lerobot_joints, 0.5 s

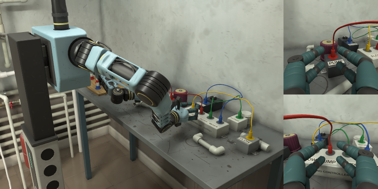R joints 59 70 -113 104 -70 -56 -123, 534 -310 952, 98 17 -4, 17 -99 0, 24, tips 18 -20 131, 19 20 131, -19 20 131, -19 -20 131. L joints 55 18 -108 93 -42 -75 -158, 522 -38 953, 96 -26 -5, -26 -97 -1, 24, tips 19 20 131, 19 -20 131, -19 -20 131, -19 20 131. Torso joints 775. Base. Camera -322 -1155 1511, 51 77 -38, 83 -56 -2
{"right_j1.pos": 59.0, "right_j2.pos": 69.6, "right_j3.pos": -113.5, "right_j4.pos": 103.6, "right_j5.pos": -70.2, "right_j6.pos": -55.8, "right_j7.pos": -122.7, "right_grip.pos": 21, "right_thumb_x.pos": 18.4, "right_thumb_y.pos": -20.1, "right_thumb_z.pos": 131.3, "right_index_x.pos": 18.6, "right_index_y.pos": 19.8, "right_index_z.pos": 131.1, "right_middle_x.pos": -18.6, "right_middle_y.pos": 19.9, "right_middle_z.pos": 130.9, "right_ring_x.pos": -18.6, "right_ring_y.pos": -20.1, "right_ring_z.pos": 130.9, "left_j1.pos": 54.5, "left_j2.pos": 17.6, "left_j3.pos": -108.3, "left_j4.pos": 93.5, "left_j5.pos": -42.1, "left_j6.pos": -74.8, "left_j7.pos": -157.8, "left_grip.pos": 22, "left_thumb_x.pos": 18.6, "left_thumb_y.pos": 20.2, "left_thumb_z.pos": 130.9, "left_index_x.pos": 18.6, "left_index_y.pos": -20.4, "left_index_z.pos": 131.2, "left_middle_x.pos": -18.6, "left_middle_y.pos": -20.0, "left_middle_z.pos": 131.1, "left_ring_x.pos": -18.6, "left_ring_y.pos": 20.1, "left_ring_z.pos": 131.1, "t1.pos": 775.1, "forward.pos": 0.0, "left.pos": 0.0, "turn_left.pos": 0.0}

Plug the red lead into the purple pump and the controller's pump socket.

{"right_j1.pos": 60.9, "right_j2.pos": 84.4, "right_j3.pos": -113.5, "right_j4.pos": 116.7, "right_j5.pos": -71.7, "right_j6.pos": -48.5, "right_j7.pos": -125.2, "right_grip.pos": 21, "right_thumb_x.pos": 18.4, "right_thumb_y.pos": -20.0, "right_thumb_z.pos": 131.3, "right_index_x.pos": 18.6, "right_index_y.pos": 20.0, "right_index_z.pos": 130.4, "right_middle_x.pos": -18.6, "right_middle_y.pos": 19.8, "right_middle_z.pos": 130.9, "right_ring_x.pos": -18.6, "right_ring_y.pos": -20.2, "right_ring_z.pos": 130.6, "left_j1.pos": 58.8, "left_j2.pos": 37.1, "left_j3.pos": -110.5, "left_j4.pos": 122.1, "left_j5.pos": -36.7, "left_j6.pos": -79.6, "left_j7.pos": -165.7, "left_grip.pos": 22, "left_thumb_x.pos": 18.6, "left_thumb_y.pos": 20.4, "left_thumb_z.pos": 130.9, "left_index_x.pos": 18.6, "left_index_y.pos": -20.3, "left_index_z.pos": 130.6, "left_middle_x.pos": -18.6, "left_middle_y.pos": -20.6, "left_middle_z.pos": 130.9, "left_ring_x.pos": -18.6, "left_ring_y.pos": 20.0, "left_ring_z.pos": 131.2, "t1.pos": 775.0, "forward.pos": 0.0, "left.pos": 0.0, "turn_left.pos": 0.0}
